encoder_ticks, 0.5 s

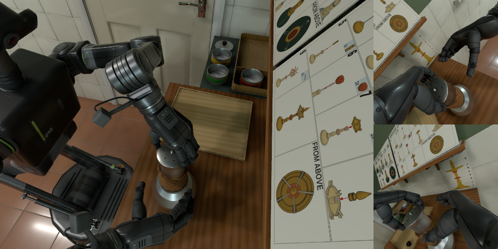R joints 95 63 -67 98 -61 43 -133, 555 -173 262, -6 91 -40, 100 7 1, 94, tips 15 -8 124, 21 102 125, 4 101 125, -13 102 121, -28 101 104. L joints 114 3 -65 74 69 -96 49, 540 -82 267, -2 0 -100, -94 33 2, 68, tips 15 -7 125, 22 -89 126, 4 -90 125, -12 -84 122, -26 -82 111. Torso joints 192. Base. Camera 643 -343 760, -14 58 -80, 97 26 2
3132,2768,1289,3165,1358,2540,535,94,15,-8,124,21,102,125,4,101,125,-13,102,121,-28,101,104,3344,2084,1306,2893,2837,959,2601,68,15,-7,125,22,-89,126,4,-90,125,-12,-84,122,-26,-82,111,192,0,0,2048

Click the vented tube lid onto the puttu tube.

3130,2768,1289,3164,1358,2540,534,94,15,-8,124,21,103,125,4,102,125,-13,102,121,-28,101,104,3344,2082,1307,2891,2837,958,2600,75,15,-2,125,22,-92,125,4,-93,125,-13,-88,122,-27,-85,110,192,0,0,2048
